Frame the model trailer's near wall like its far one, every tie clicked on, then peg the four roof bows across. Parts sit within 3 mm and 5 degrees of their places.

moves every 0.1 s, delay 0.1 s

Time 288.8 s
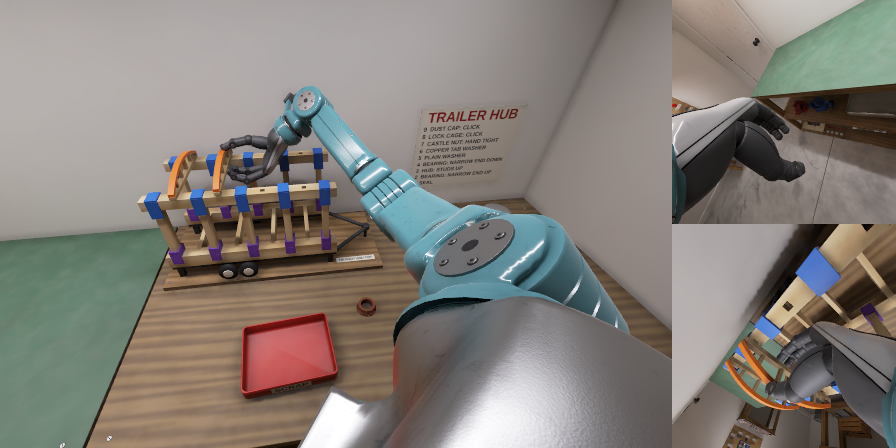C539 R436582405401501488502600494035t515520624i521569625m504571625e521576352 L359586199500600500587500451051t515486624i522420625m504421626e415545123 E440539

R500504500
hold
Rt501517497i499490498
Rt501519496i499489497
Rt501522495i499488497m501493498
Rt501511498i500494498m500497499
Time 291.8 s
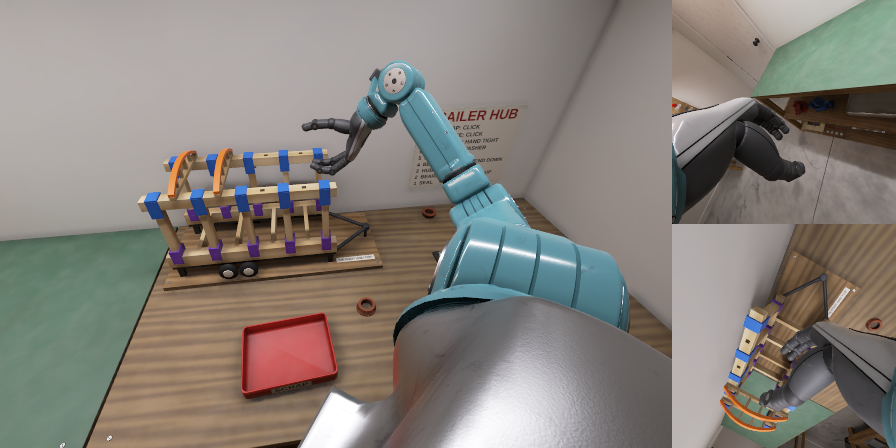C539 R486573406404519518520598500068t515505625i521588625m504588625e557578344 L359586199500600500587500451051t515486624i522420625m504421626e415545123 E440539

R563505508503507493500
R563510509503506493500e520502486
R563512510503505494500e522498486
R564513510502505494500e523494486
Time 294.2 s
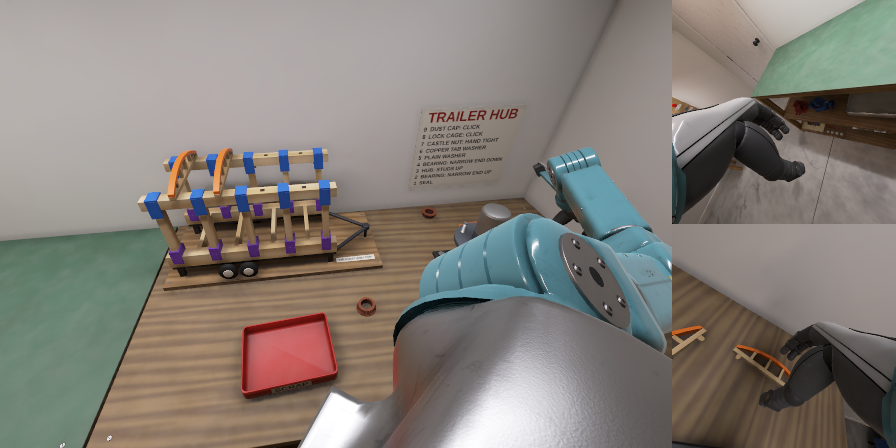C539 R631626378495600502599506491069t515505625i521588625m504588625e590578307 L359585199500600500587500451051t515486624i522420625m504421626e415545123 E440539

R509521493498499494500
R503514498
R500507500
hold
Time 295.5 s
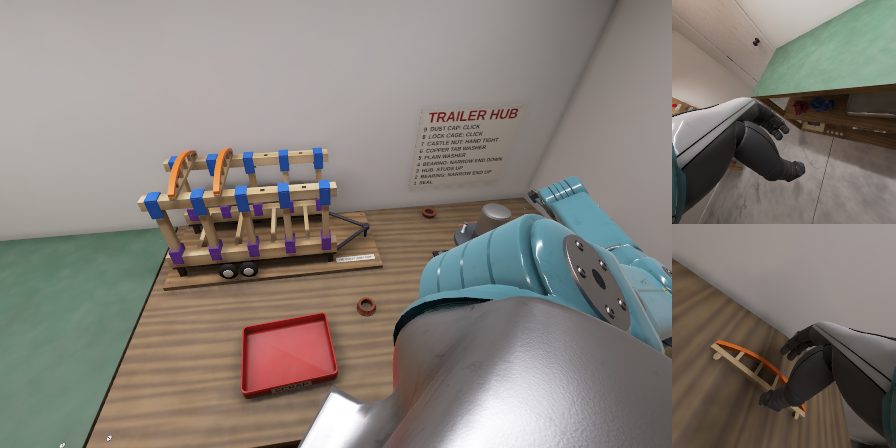C539 R634634376502600499600498492069t515505625i521588625m504588625e589580307 L359585199500600500587500451051t515486624i522420625m504421626e415545123 E440539

R501504501t500505500i500495500m500495500
R501508501
R501514501i500495500m500495500
R501517501t500504500i500495500m500495500
R501515501t500504500i500495500m500495500
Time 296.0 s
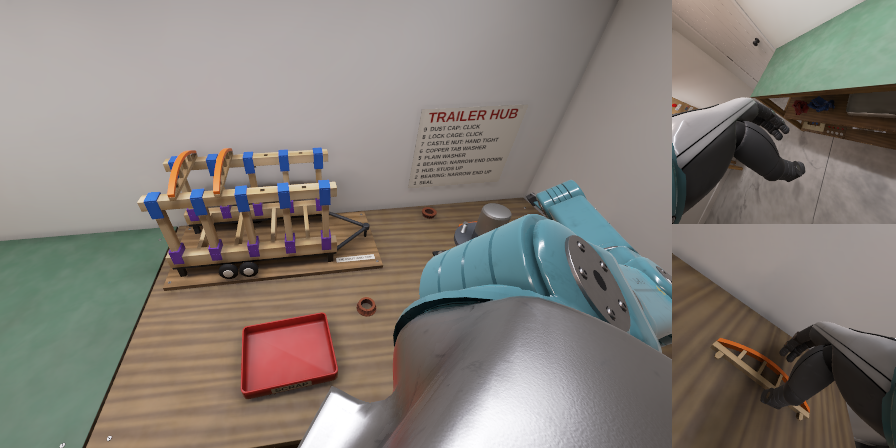C539 R635638376502600499600498492060t515509625i521584625m504584625e588581308 L359585199500600500587500451051t515486624i522420625m504421626e415545123 E440539

R500510500t500504500i500495500m500495500
R500505500t500504500i500495500m500495500
R500502500t500504500i500495500m500495500
Rt500504500i500495500m500496500
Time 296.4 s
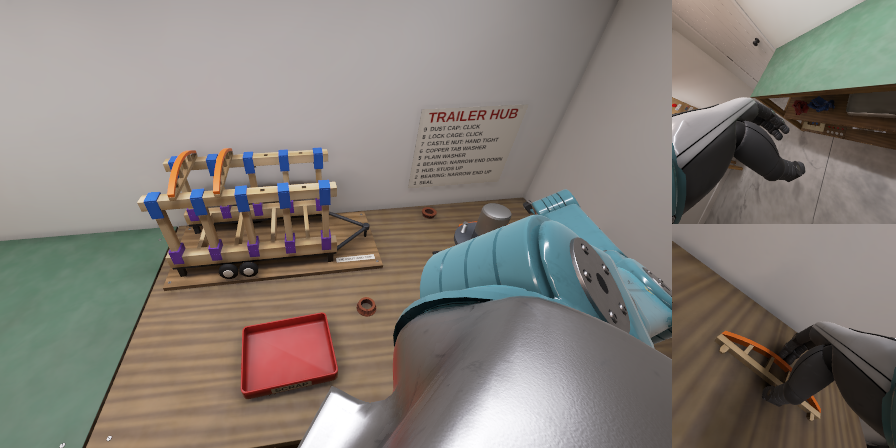C539 R635642376502600500600498492050t515513625i521578625m504577625e587583309 L359586199500600500587500451051t515486624i522420625m504421626e415545123 E440539

Rt500504500i500495500m500496500
R501501500500500500500t500505500i500495500m500496500
Rt500505500i500495500m500496500
Rt500506500i500495500m500496500
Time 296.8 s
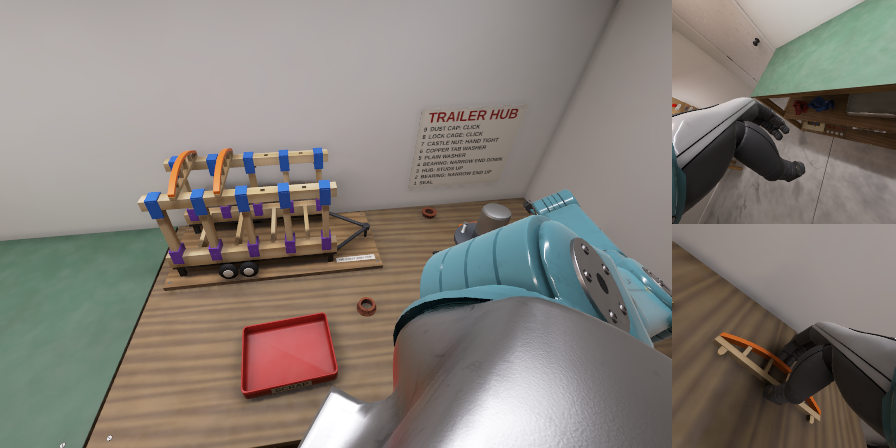C539 R635642376502600500600498492042t515515625i521571625m504572625e587583309 L359586199500600500587500451051t515486624i522420625m504421626e415545123 E440539

Rt500501500i500500499m500496501
Ri500501500m500499501
Rt501510498i500494499m500499499
Rt501519497i500489498m500496498
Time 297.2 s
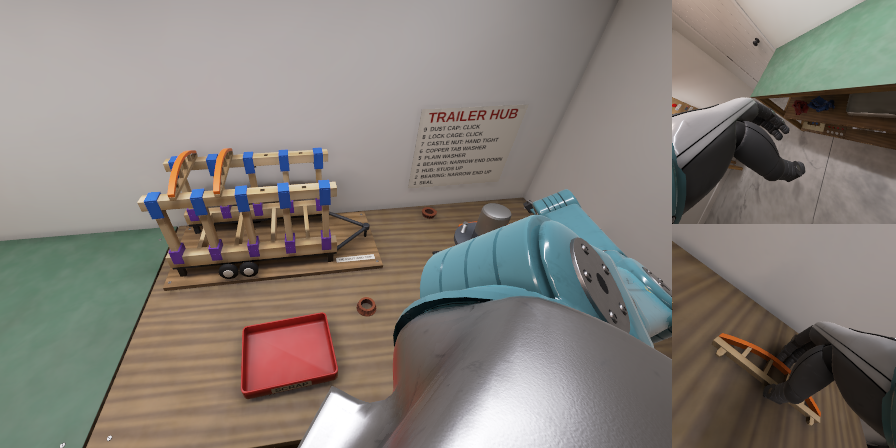C539 R635642376502600500600498492038t515517624i521569625m504570625e587583309 L359586199500600500587500451051t515486624i522420625m504421626e415545123 E440539

Rt502524495i499485496m500493497
R500501499
Ri499485496m500492497
R501500500
R501495500t501522495
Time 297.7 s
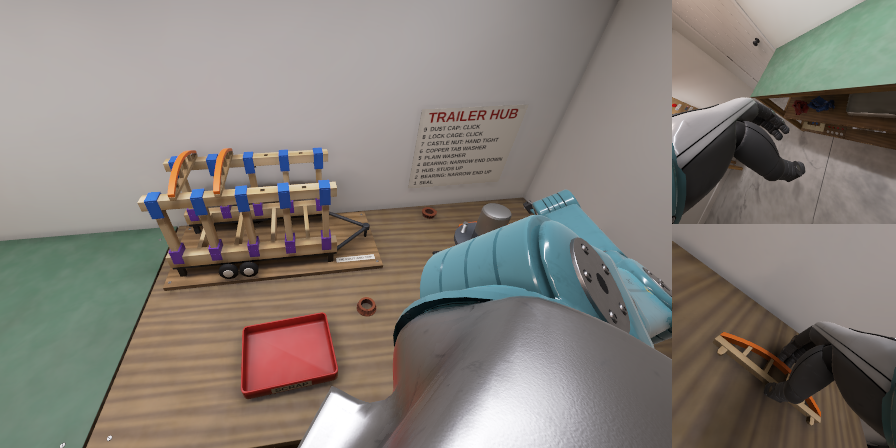C539 R635642376502600500600498492036t516518624i521569625m504569625e587583309 L359586199500600500587500451051t515486624i522420625m504421626e415545123 E440539

R500487499
R498477496500501500500
R495472491
R488478477500503500500
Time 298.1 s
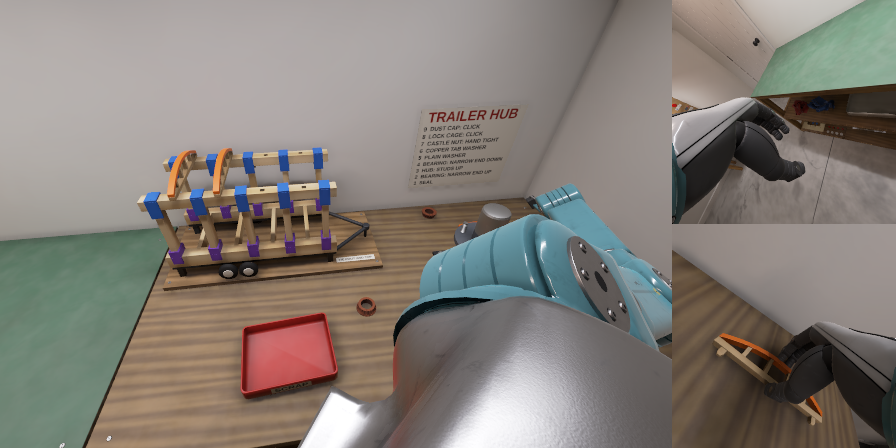C539 R635637375502600500600498491036t515518624i521569625m504569625e588581307 L359585199500600500587500451051t515486624i522420625m504421626e415545123 E440539

R481489462500505500500e508504461
R475498451500507500500e504509453
R473502446500508501500e499512451
R474506449499508501500e495512455
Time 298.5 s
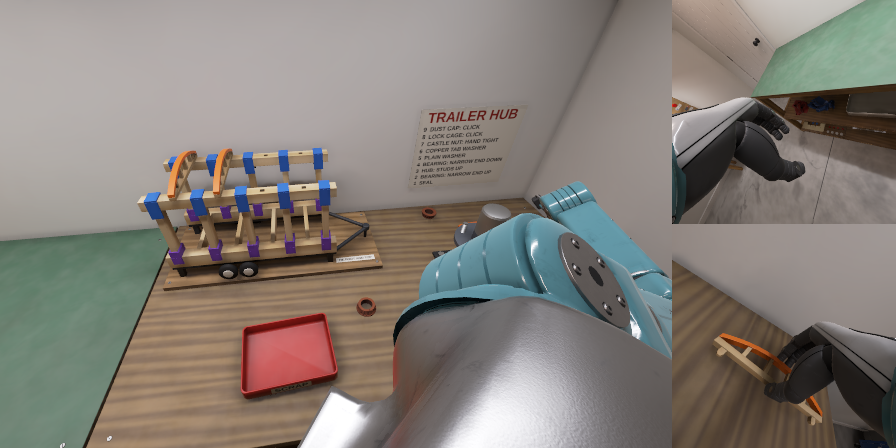C539 R628631361503600500599497485036t515518624i521569625m504569625e592583292 L359586199500600500587500451051t515486624i522420625m504421626e415545123 E440539

R477510456499506501500
R485516470499504501500
R492519485
R497517495
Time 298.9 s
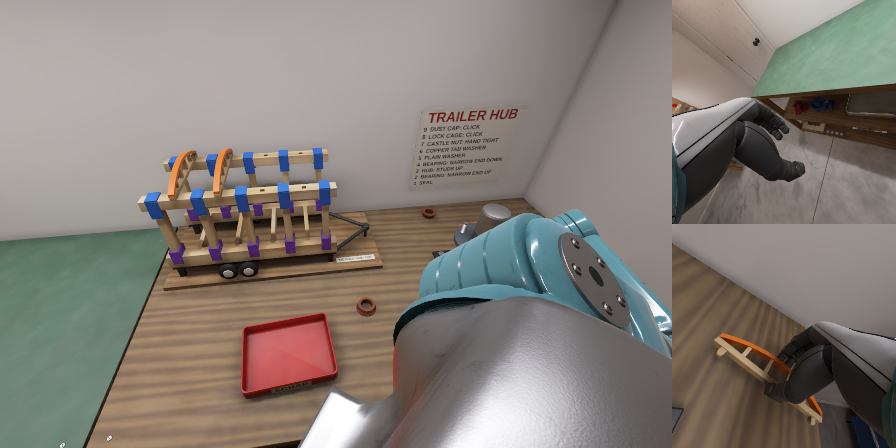C539 R619635343502600500597498476036t515518624i521569625m504569625e589588276 L359586199500600500587500451051t515486624i522420625m504421626e415545123 E440539

R499512499
R500506499500501500500
hold
hold
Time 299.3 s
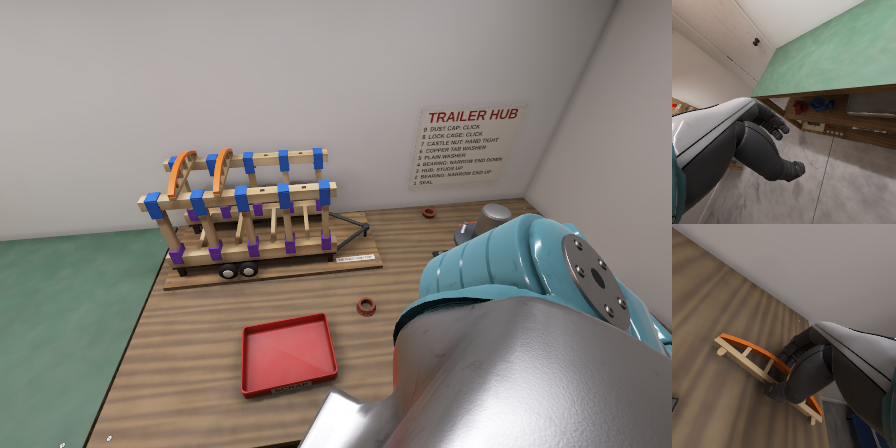C539 R618640342502600499597498475036t515518624i521569625m504569625e587590275 L359586199500600500587500451051t515486624i522420625m504421626e415545123 E440539

Rt500522495
hold
R499502501500499500500
R499504501
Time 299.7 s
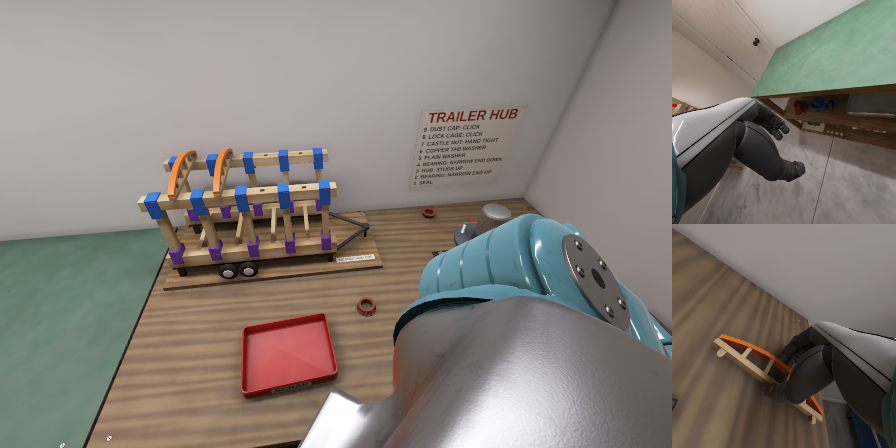C539 R618641342502600499597498475036t514518624i521568625m504569625e587590275 L359586199500600500587500451051t515486624i522420625m504421626e415545123 E440539

R500505500
R501505500
R500505500
R500505500
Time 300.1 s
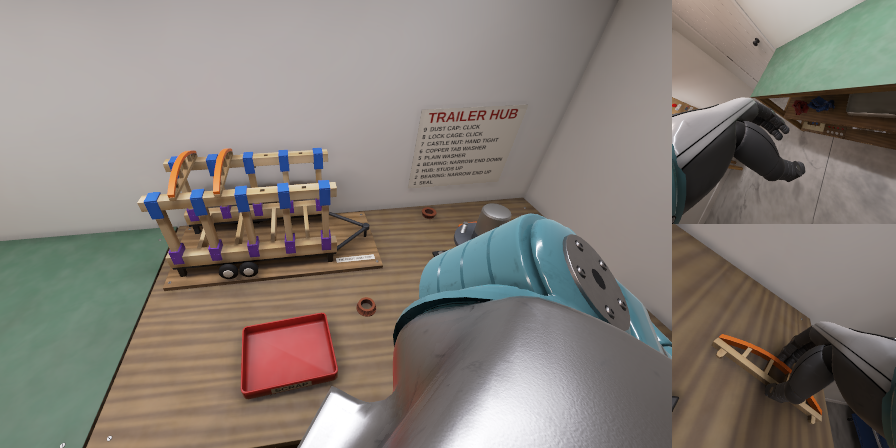C539 R618643342502600499597498476036t514518624i521568625m504569625e587591275 L359586199500600500587500451051t515486624i522420625m504421626e415545123 E440539

R500500500
hold
hold
hold
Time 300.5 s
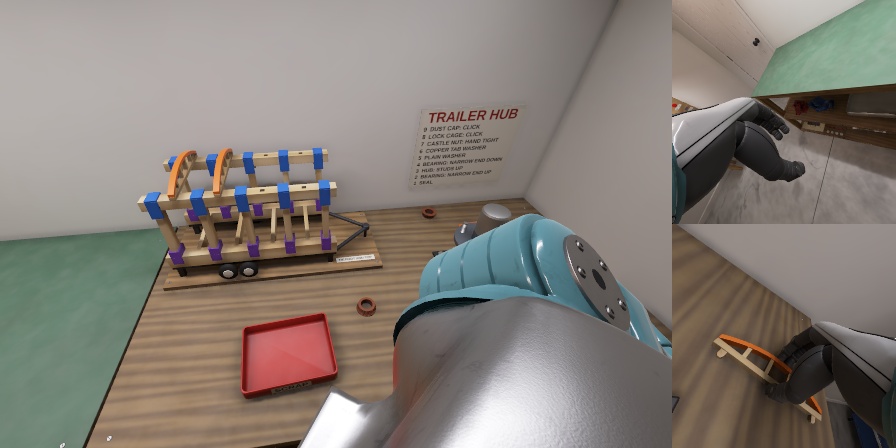C539 R618643342501600499597498476036t514518624i521568625m504569625e587591275 L359586199500600500587500451051t515486624i522420625m504421626e415545123 E440539

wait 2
R499499500t502519496i500487496m501493498
Rt501508499i500495499m500497499
R500499500t500499500i500501500m500501500
Rt500499500
Rt500499500i500502500m500502500
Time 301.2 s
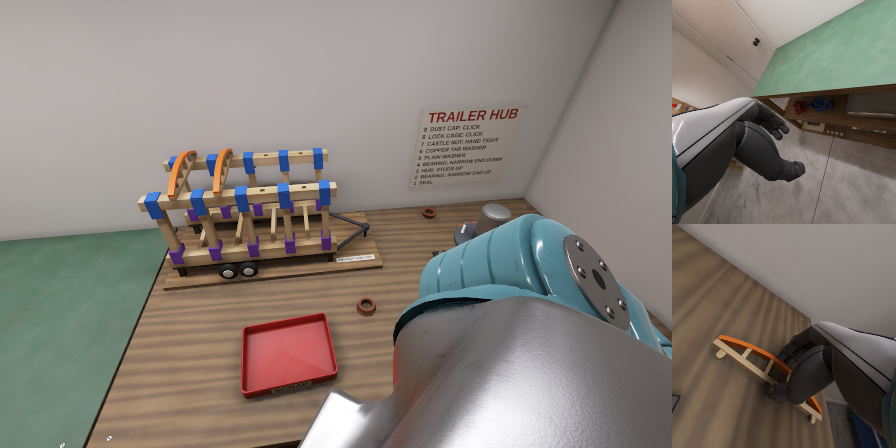C539 R618642342502600499597498476039t514516624i521569625m504570625e587591275 L359586199500600500587500451051t515486624i522420625m504421626e415545123 E440539

R500498500t500499500i500502500m500502500
R500491500t500496500i500505500m500505500
R499482500t501492500i500512500m500511500
R499478501i500513500m500512500
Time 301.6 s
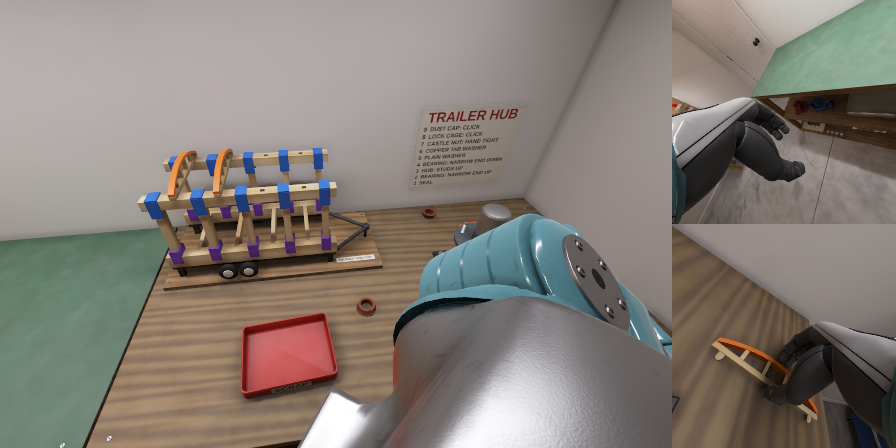C539 R618638342502600500597498476049t514512624i521576626m504576625e587590275 L359586199500600500587500451051t515486624i522420625m504421626e415545123 E440539

R499480501t501497500
R500488500
hold
R500499500
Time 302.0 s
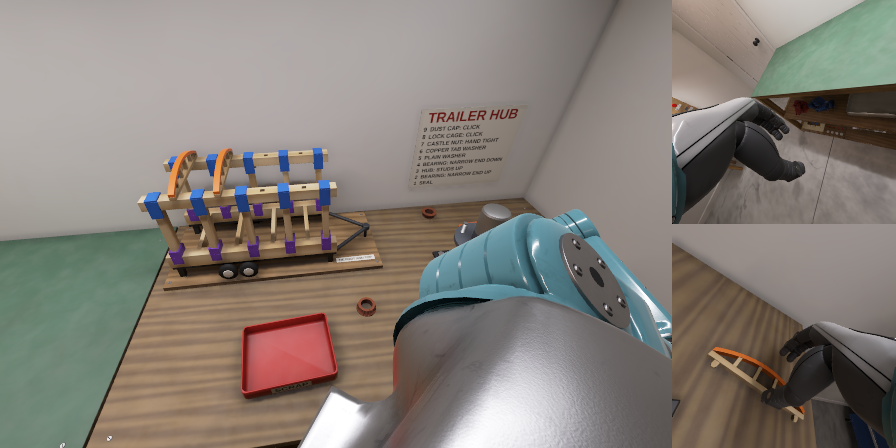C539 R617633342502600500597498476061t515509624i521585625m504584625e589588275 L359586199500600500587500451051t515486624i522420625m504421626e415545123 E440539

R500500500
hold
hold
hold
R501501499
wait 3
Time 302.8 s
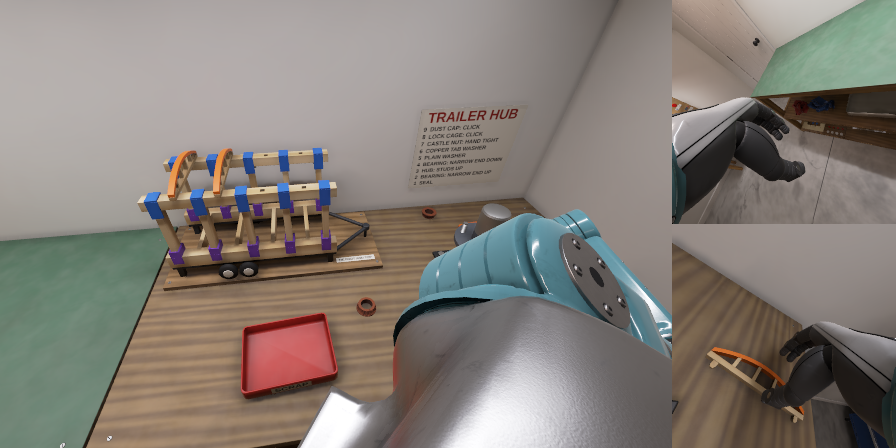C539 R618633342502600499597498476061t515509624i521585625m504585625e589588275 L359586199500600500587500451051t515486624i522420625m504421626e415545123 E440539

R503499502498496502500t500496500i500504500m500504500
R506499504494491506500
R510499507489484511500
R514498510484478516500
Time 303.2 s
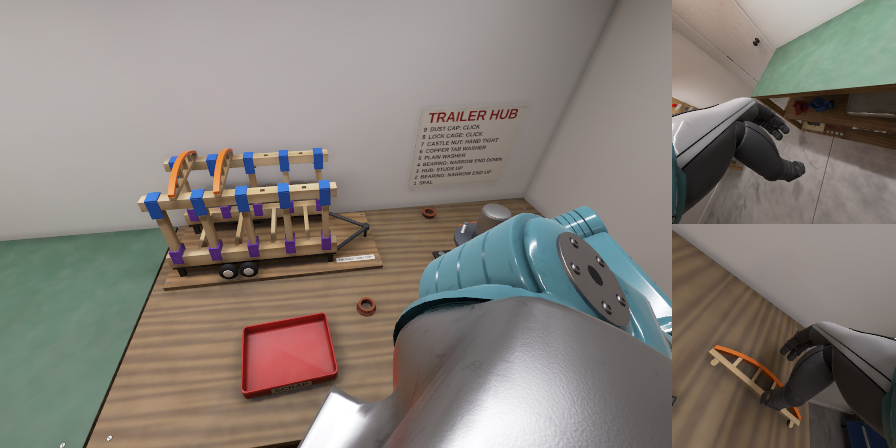C539 R619633343496600493599503485067t515506624i521588625m504588625e590586276 L359586199500600500587500451051t515486624i522420625m504421626e415545123 E440539

R516498513482475518500e511482528
R516499513482473519500e507486534
R514499511484471519500e504488531
R512498509487470519500e501491529
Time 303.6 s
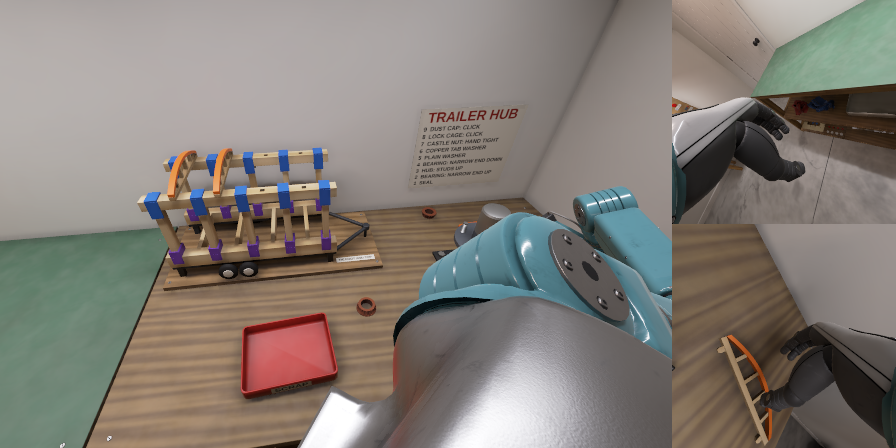C539 R625632346478590463594530517069t515505624i521589625m504588625e594579287 L359586199500600500587500451051t515486624i522420625m504421626e415545123 E440539

R509499507491469520500e500492525
R507499506494468521500e497495522
R506499505495467521500e496494525
R504499505496467521500
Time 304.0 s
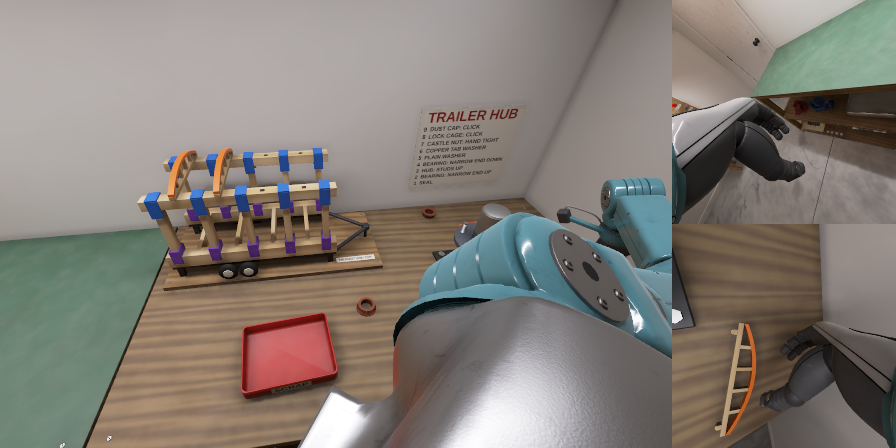C539 R629631349476575439559561552069t515505624i521589625m504588625e594575302 L359586199500600500587500451051t515486624i522420625m504421626e415545123 E440539

R504499504497467520500
R503498502499467519500
R499497499504467518500
R496497497509467517500
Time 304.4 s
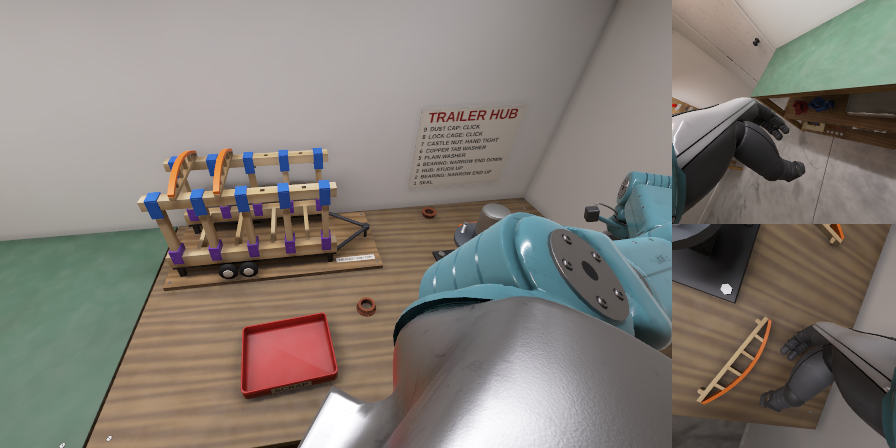C539 R630630350486569429516572567069t515505624i521589625m504588625e592570311 L359586199500600500587500451051t515486624i522420625m504421626e415545123 E440539

R495497495511467516500
R494497494513467516500
R493497494513467517500
R493496494514467516500
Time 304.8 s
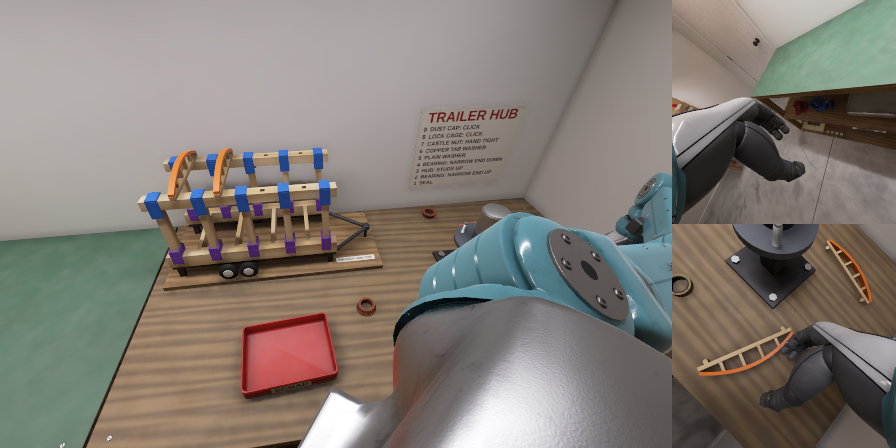C539 R628629348501579439464557574069t515505624i521589625m504588625e593570309 L359586199500600500587500451051t515486624i522420625m504421626e415545123 E440539

R492496493516468515500
R491497491518469513500
R489497489521471511500
R487497487524472509500
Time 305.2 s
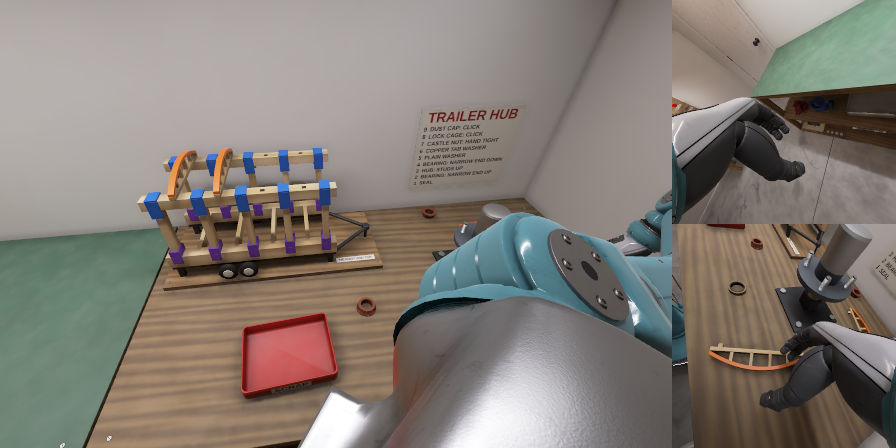C539 R624628345507594467420525555069t515505624i521589625m504588625e594573301 L359586199500600500587500451051t515486624i522420625m504421626e415545123 E440539

R487498486525474508500
R488501488523476508500
R491509491517482506500
R494516495511489503500
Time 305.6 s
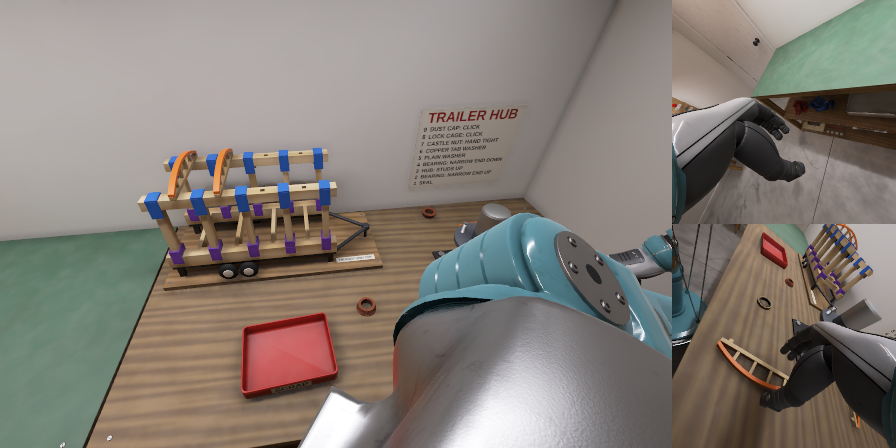C539 R619629342502600501404502528069t515505624i521589625m504588625e594580289 L359586199500600500587500451051t515486624i522420625m504421626e415545123 E440539

R497517497505495502500
R499513499
hold
R500502500
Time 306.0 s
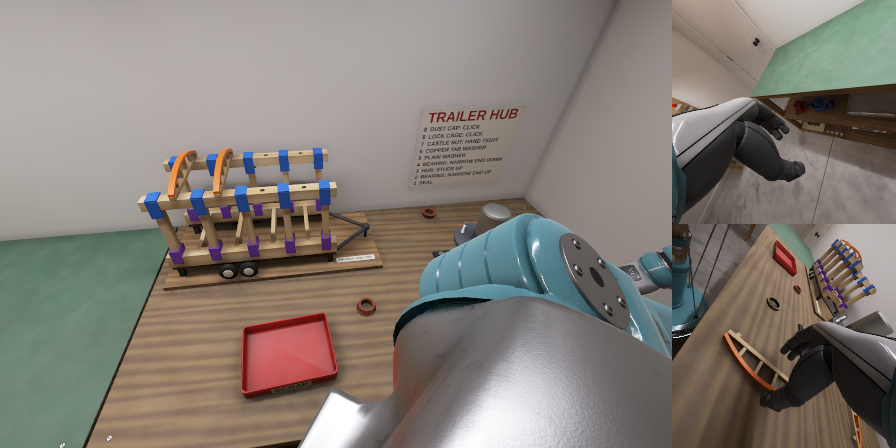C539 R618634341500600505403499524069t515505624i521589625m504588625e592582289 L359586199500600500587500451051t515486624i522420625m504421626e415545123 E440539

hold
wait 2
R499504500500499500500t500506500i500495500m500495500
R498509500500497499500
R498514501500497499500i500495500m500495500
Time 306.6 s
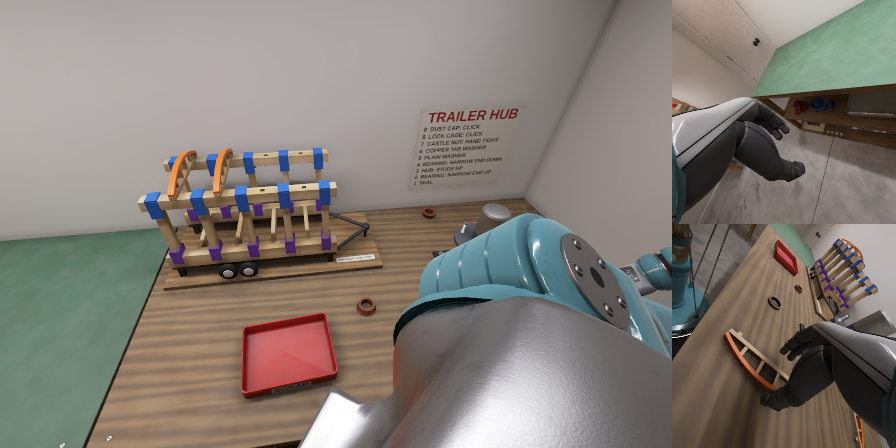C539 R618635341500600505403499523064t515507624i521586625m504586625e592582289 L359586199500600500587500451051t515486624i522420625m504421626e415545123 E440539

R498517501500498500500t500505500i500495500m500495500
R499515500500499500500i500495500m500495500
R500511500t500504500i500495500m500495500
R500506501t500504500i500495500m500495500
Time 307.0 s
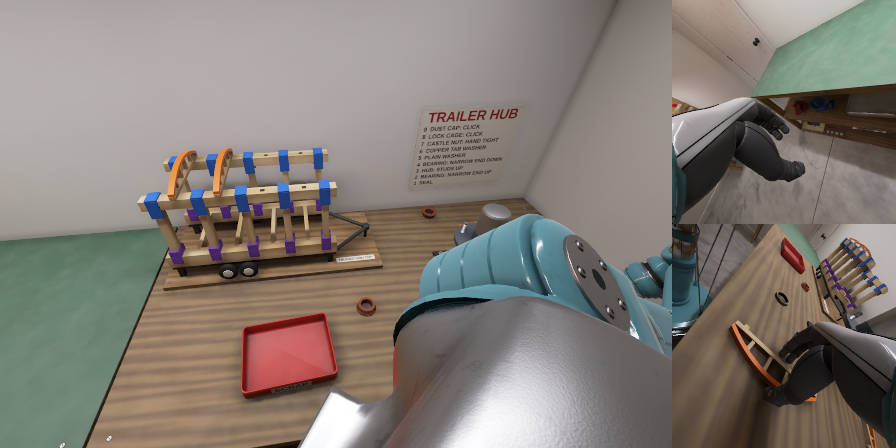C539 R617642341501600505402499520051t515513624i521579625m504579625e591584291 L359586199500600500587500451051t515486624i522420625m504421626e415545123 E440539

Rt500504500i500495500m500495500
R500500500t500504500i500495500m500495500
Rt500504500i500495500m500495500
Rt500504500i500495500m500495500
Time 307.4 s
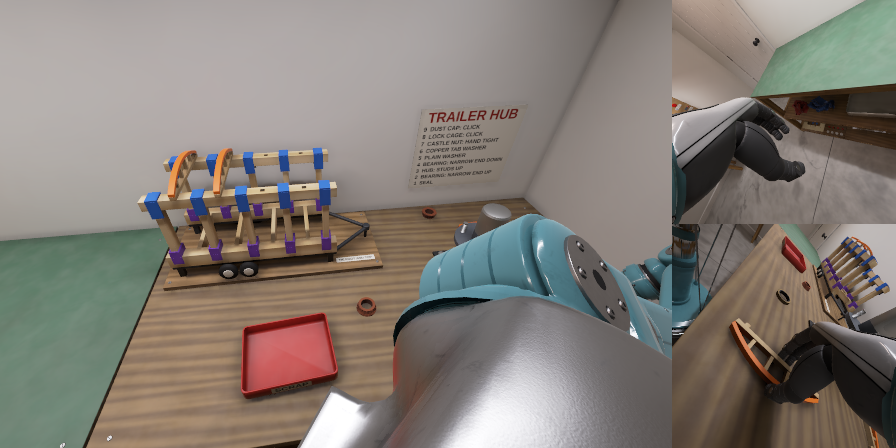C539 R617642341501600505402499520041t515518624i521574626m504573625e591584292 L359586199500600500587500451051t515486624i522420625m504421626e415545123 E440539

Rt500499500i500495500m500498500
Rt500501500i500499500
Rt501509499i500495499m500498499
Rt501518497i499491498m500495499
Rt502523495i499487497m500493498
hold
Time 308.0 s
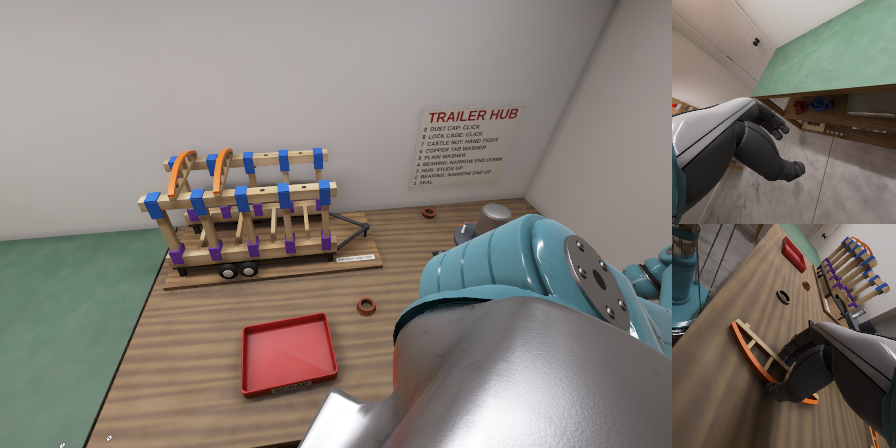C539 R617642341501600505402500520038t515519624i521572626m504572625e591584292 L359586199500600500587500451051t515486624i522420625m504421626e415545123 E440539

Rt502522495i500485497m501491498
R500499500i500485496
R500494500
R500486500
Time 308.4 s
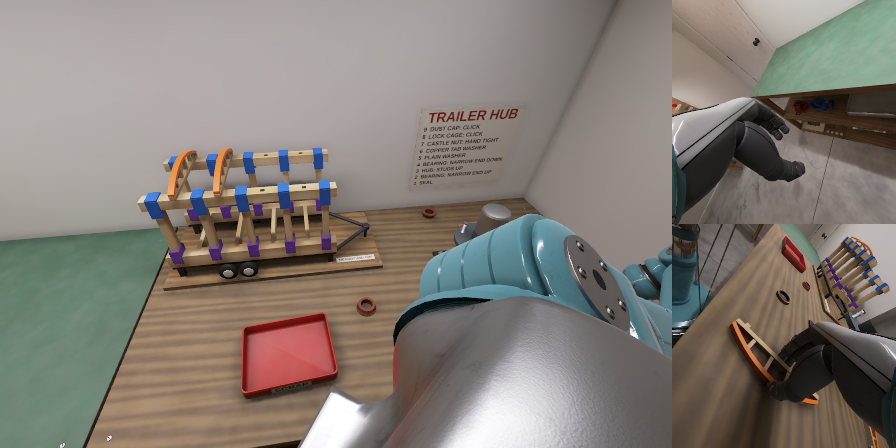C539 R617642341501600505402500520036t515520624i521571626m504571626e591584292 L359586199500600500587500451051t515486624i522420625m504421626e415545123 E440539

R499474500499503500500
R496464500497507501500
R492459501493516502500
R488458501489525502500
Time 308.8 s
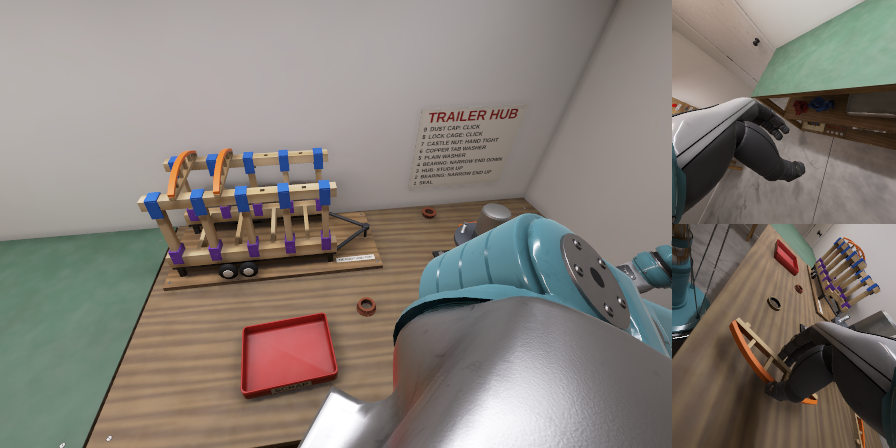C539 R616632341501600503403500525036t515520624i522571625m504571626e592582288 L359586199500600500587500451051t515486624i522420625m504421626e415545123 E440539

R485459501486531503500
R483460501484535504500
R482460501484536504500
R481461502484536504500
